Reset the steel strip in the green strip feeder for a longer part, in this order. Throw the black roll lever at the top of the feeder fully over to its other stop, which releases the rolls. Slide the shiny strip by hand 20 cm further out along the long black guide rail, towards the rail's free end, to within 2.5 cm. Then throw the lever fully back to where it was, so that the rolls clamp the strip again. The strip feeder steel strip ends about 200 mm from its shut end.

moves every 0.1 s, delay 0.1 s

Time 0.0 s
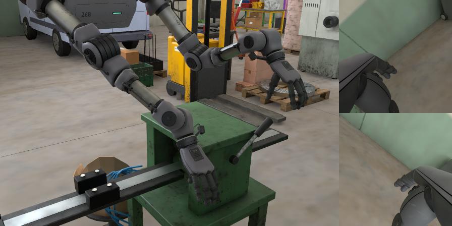C521 R524645467500600500556500417096t515488623i526605624m505606625r484606622l460602603e446548509 L596593523500600500444500583096t515512623i526395624m505394625r484394622l460398603e529571598

hold
R494503495501503500500t500503501i500497501m500496500r500496500l501497501 L502503506499500501500t500497501i500503501m500504500r500504500l501503501
R485508487502507500500t500505501i500495501m500495500r500495500l501497502 L504507516497500504500t500493501i499507501m500507500r501507500l501505503
R474514480503512500500m500495500r500495500e482523502 L506513528495500507500t500490501i499510501m500510500r501510500l501507503
R465517477503516500500t500504501i500495500m500495500r500495500e480522500 L508518539494499510500t500489500i499510500m500511500r501510500l501506503
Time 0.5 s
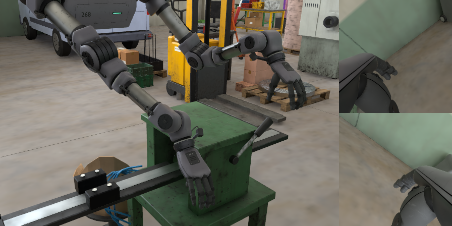C521 R518648462500600503547502412094t515493624i525600626m505602625r484601622l461599605e442554508 L597596530495600496444500583088t515505624i525402626m505401625r485401622l461403606e532570607

R461519480503518500500t500506500i500495500m500495500r500495500l500499501e479522502 L509520544493499512500t500490500i499510500m500511500r501510500l501505502
R458519483503519501500i500496500m500495500r500495500l500498501e477526507 L511521545492500512500t500490500i499510500m500511500r501510500l501506502
R455520490502518502500i500496500m500495500r500495500l501497502 L511522545491500512500i499510500m500511500r501511500l502508502
R453519495501518502500t500504500i500496500m500495500r500495500l501496502 L511521545491499512500t500494500i500503500m500505500r500505500l502509501
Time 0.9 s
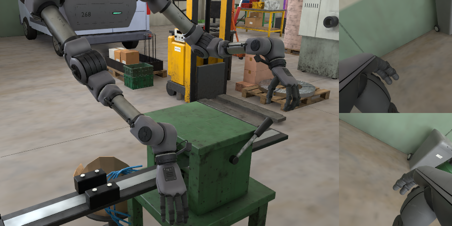C521 R500657455500600507521507403082t515499624i525595626m505595625r485595622l461597606e432565512 L601605548477596485444500583062t515493624i524415626m505415625r486414622l463411609e538560630

R449518501501519502500t500505500i500496500m500495500r500495500 L512521547492499512500t500496500i500504500m500505500r500505500l502507501
R448515507501519502500t500505500i500496500m500495500r500495500 L511522546492499512500t500496500i500503500l501504500
R448512512501518502500t500505500i500496500m500495500r500495500l501496501 L511521545493499509500t500499500i500500499m500501500
R449509516501517502500t500505500i500496500m500495500r500495500l501496502 L511520544496499506500t500492500i500503500m500502500l500501500
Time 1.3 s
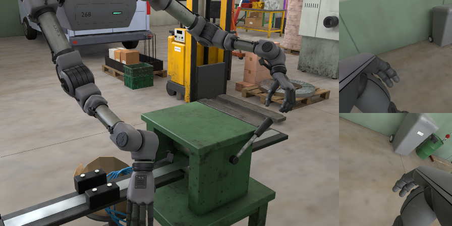C521 R477663457500600509493509401070t515504624i524590626m505589625r485589622l462593608e418578524 L605614568463589474443500582054t515489624i524419626m505419625r486419622l465419609e542551640

R451506519501516502500t500505500i500496500m500495500r500495500l500498501 L509517537498500503500t500499500i500501500m500501500
R452503523501515502500t500505500i500496500m500495500r500495500l501497501 L506513528t500497500i500502500
R451501526501515502500t500504500i500495500m500495500r500495500l501494501 L504509518t500502500m500499500
R453500528500515502500t500504500i500496500m500495500r500495500l501493501
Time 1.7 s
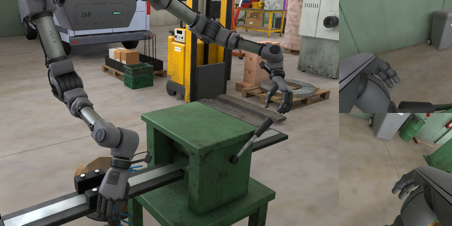C521 R456665467501599510470510405059t515510624i524584626m505583625r486582622l464587609e405586539 L608620580460587472443501582050t515486624i523420625m505420625r486419622l465419609e543550639

R454498529500515502500t500504500i500495500m500495500r500495500l501495500 Li500499500
R456497531500514502500t499504500i500495500m500495500r500495500l501496500
R456496533500514501500t499504500i500495500m500495500r500495500l501496500
R458496534500514501500t500504500i500495500m500495500r500495500l501496500
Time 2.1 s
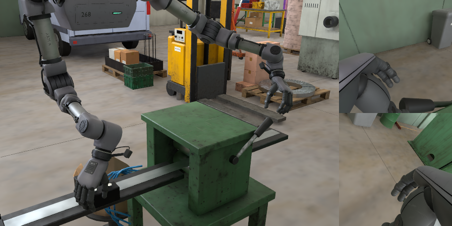C521 R436663480501600510450509414048t515515624i523578626m505576625r487576622l465580610e392588554 L608620580460587472443500582052t515487624i524420625m505419625r486419622l465419609e544550639

R458497536500515501500t500504500i500495500m500495500r500495500l501496500
R460498537500514500500t500504500i500495500m500495500r500495500l501496500
R461503539500514499500t500504500i499495500m500495500r500495500l501496500
R465511539501514498500t500504500i499495500m500495500r500495500l501496500
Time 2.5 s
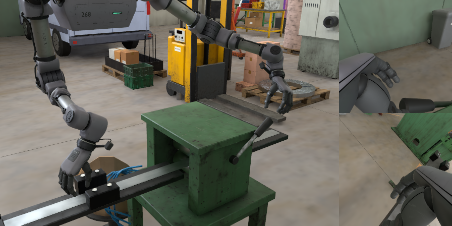C521 R419662496504600509432509427037t515519624i523572626m505570625r487570622l466575610e379586569 L608620580460587472443500582052t515487624i524420625m505419625r486419622l465419609e544550639

R471521537501514497500t500504500i499494500m500495500r500495500l501496500
R477532534501512496500t500505500i499494500m500495500r500495500l501496500
R484536529502510496500t500505500i499494500m500495500r500495500l501496500
R491533521502507496500t500505500i499494500m500495500r500495500l501496500
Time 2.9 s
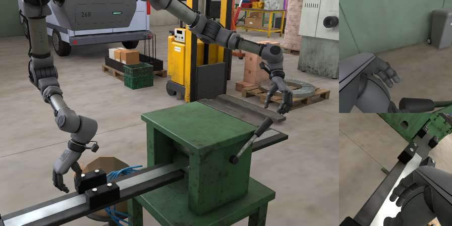C521 R408674511511599509421515441025t515525624i522565626m505564625r488564622l467570610e372584575 L608620581460588472443500582052t515487624i524420625m505419625r486419622l465419609e543550639

R496522511501504497500t500505500i499494500m500495500r500495500l501495500
R498509504t500505500i499494500m500495500r500495500l501495500
Rt500505500i499494500m500495500r500495500l501494500
Rt500505500i499494500m500495500r500495500l501494500
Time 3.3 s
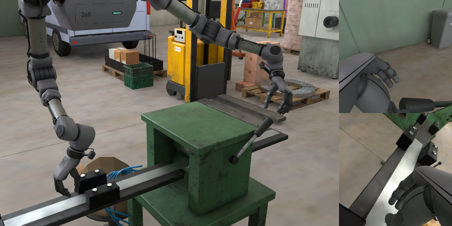C521 R407680514514599510419517444012t515531625i521557626m505558625r488557622l468564610e372584574 L608620580460588472443500582052t515487624i524420625m505419625r486419622l465419609e543550639

R500500500t500505500i499493500m500495500r500495500l501494500
Rt500505500m500495500r500495500l501494500
Rt500505500m500496500l501494500
Rt500505500l501494500 L499503500
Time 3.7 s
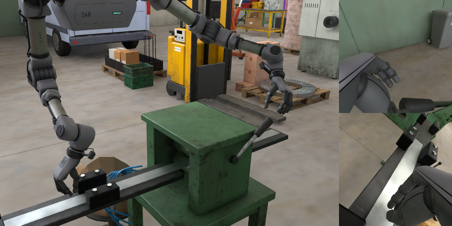C521 R407680514514599510419517444000t515536625i521551626m505552626r489552622l470556610e372584574 L608620580460588472443500582052t515487624i524420625m505419625r486419622l465419609e543550639

Rt500506500 L497509498
R500500500t500503500 L495515495t500496500i500503500m500504500r500503500l501503500
Rt501509497i500495498m500498499 L493519494t500495500i500505500m500505500r500505500l501505500
Rt501514495i499492497m500496498 L491522493m500505500r500505500l501505500
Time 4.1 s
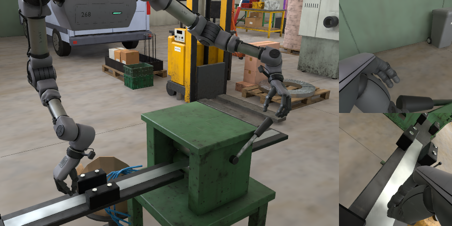C521 R407680514514599510419517444000t515541625i521551626m505550626r489551622l471552610e372584574 L606626579460587472443500582046t515484624i523422625m505423625r486422622l465422609e542553636

Rt502517493i499490496m500495498 L491523493t500496500i500505500m500505500r500505500l501505500
Rt502511496i499493497m500497499 L492520494t500496500i500505500m500505500r500505500l501505500
Rt501502499i500497499m500500499 L494516495t500496500i500505500m500505500r500505500l501505500
Rt501500499i500498499m500500499 L496511497t500496500i500505500m500505500r500505500l501505500
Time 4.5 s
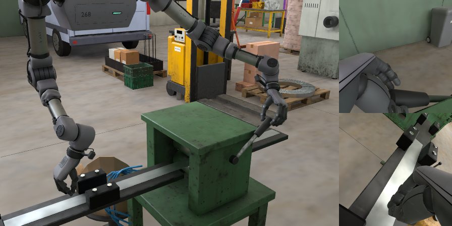C521 R407680514514599510419517444000t515542624i521551626m505550625r489551622l471552610e372584574 L602635576460587472443500582035t515479625i523428625m505429625r487428622l467428609e540558632

Rt500502499 Lt500496500i500505500m500505500r500505500l501505500
Rm500499500 L501501500t500501500i500505500m500505500r500505500l501505500
Lt500501500i500505500m500505500r500505500l501505500
Li500501500m500505500r500505500l501505500
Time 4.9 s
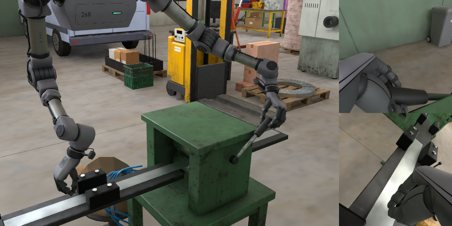C521 R407680514514599510419517444000t514541624i521551626m505550625r489551622l471552610e372584574 L602636576460588472443500582030t515479625i522434626m505435626r488434622l468434609e540558631

Rt501503499 Li500499500m500505500r500505500l501505500
Lt501486497i500506498m500502498r500505500
Lt502475493i499513496m500505497
L498497499501500499500t502475493m500506497
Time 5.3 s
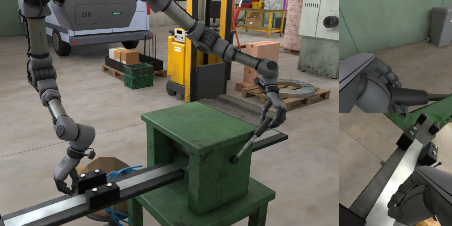C521 R407680514514599510419517444000t515541624i521551626m505550625r489551622l471552610e372584574 L602636576460588472443500582027t515477624i522434625m505436625r488440622l469439609e540559631

L496491497503500496500i499513497l500501500
L492485494505500493500t503476493i499514496m500508497
L487479490508500489500t503473491i499516495m500510496
L482475487509500487500t504470490i499517494m500511496
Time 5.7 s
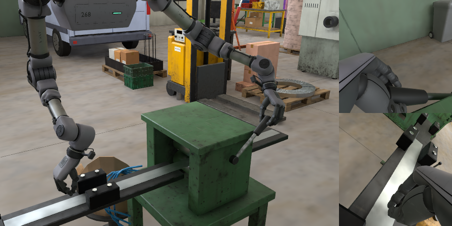C521 R407680514514599510419517444000t515541624i521551626m505550625r489551622l471552610e372584574 L599631574470593480443499582026t514476624i522434625m505435626r488441622l469440609e536557643

L478474484509501486500t504469489i499518494m500511495
L476476483509501485500
Ri500497499 L474476482510501485500
L473478481510500486500
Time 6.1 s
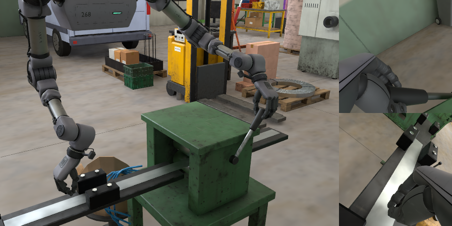C521 R407680514514599510419517444000t515541624i521551626m505550625r489551622l471552610e372584574 L590621568491599494443500582025t514475624i522434625m505435626r488441622l469440609e529557652

L473481480510500486500
L473484480510500485500
L473487480510501485500
L473489480511501485500
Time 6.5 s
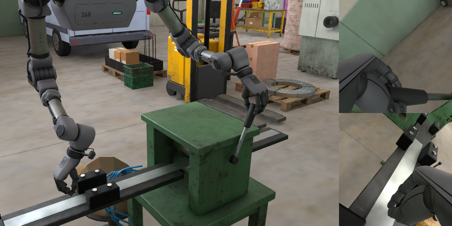C521 R407680514514599510419517444000t515541624i521551626m505550625r489551622l471552610e372584574 L579615560513599508443501582025t514475624i522434625m505435626r488441622l469440609e515572645

L473491480511500486500
L476493482509500489500
L481496486507500492500
L489497491505501494500
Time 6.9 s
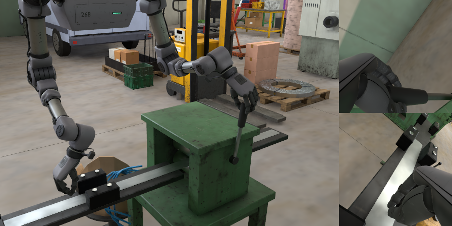C521 R407680514514599510419517444000t515541624i521551626m505550625r489551622l471552610e372584574 L570612554530593520443501582025t515475624i522434626m505435626r488441622l469440609e495586627

hold
hold
L498498497t505470489m500513494
hold
R500504499
